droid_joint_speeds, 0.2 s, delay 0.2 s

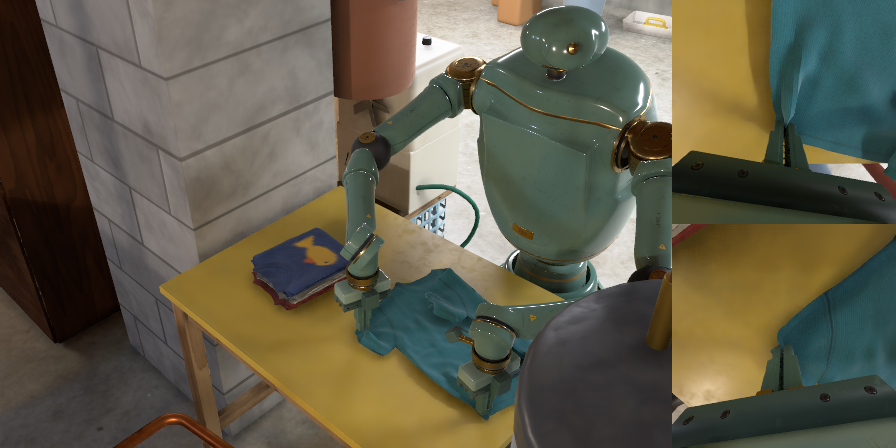R joints 89 10 -90 57 -131 95 124, 616 -72 27, 1 -1 -100, -97 24 -1, 2. L joints 76 35 -72 76 100 -103 -30, 593 246 16, 0 0 -100, -98 18 0, 4. Torso joints 217. Base. Camera 1382 777 1098, -52 -63 -58, -75 66 -3

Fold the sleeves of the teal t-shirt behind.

[0.10, 0.12, 0.00, 0.35, -0.04, 0.10, 0.15, 1.00, 0.00, 0.05, 0.01, 0.11, -0.03, 0.02, 0.04, 0.95, 0.000, 0.000, 0.000, 0.00]
